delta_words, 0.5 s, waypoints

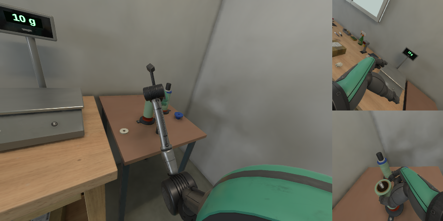R -22 249 611, -46 59 66, 82 0 57, 32, tips 17 14 124, 15 78 125, 6 45 63, -10 43 56, -22 42 51. L -327 26 87, 14 36 92, 99 5 -17, 96, tips 15 12 123, 21 -106 124, 4 -106 125, -13 -107 122, -28 -104 102. Head -48 17. Camera 401, 9 45 89, 98 -20 0

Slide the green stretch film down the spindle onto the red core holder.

R left 1 down 19 away 1 tipnear 1 close 15t498517498i501483497m500500500r500499500l500500501 L down 1 away 2 tipaway 0
